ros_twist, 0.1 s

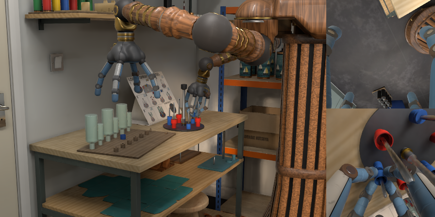R 456 -492 891, 24 -3 -97, 96 -15 24, 26, tips 0 -22 179, 21 0 180, 0 24 179, -23 0 179. L 503 445 1136, 0 0 -100, 0 -100 0, 195, tips 0 110 179, 110 0 179, 0 -110 179, -110 0 179. Base. Camera -25 1847 1357, 27 -95 -18, -96 -27 0

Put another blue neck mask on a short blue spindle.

right_twist: {linear: {x: 0.001, y: -0.015, z: 0.138}, angular: {x: 0.00, y: 0.00, z: 0.00}}
right_gripper: {position: 0.029}
right_thumb: {thumb_x: 0.000, thumb_y: -0.007, thumb_z: 0.010}
right_index: {index_x: 0.000, index_y: 0.000, index_z: 0.000}
right_middle: {middle_x: 0.000, middle_y: 0.015, middle_z: 0.002}
right_ring: {ring_x: 0.000, ring_y: 0.000, ring_z: 0.000}
left_twist: {linear: {x: 0.000, y: 0.000, z: 0.000}, angular: {x: 0.00, y: 0.00, z: 0.00}}
left_gripper: {position: 0.195}
left_thumb: {thumb_x: 0.000, thumb_y: 0.000, thumb_z: 0.000}
left_index: {index_x: 0.000, index_y: 0.000, index_z: 0.000}
left_middle: {middle_x: 0.000, middle_y: 0.000, middle_z: 0.000}
left_ring: {ring_x: 0.000, ring_y: 0.000, ring_z: 0.000}
cmd_vel: {linear: {x: 0.000, y: 0.000}, angular: {z: 0.00}}
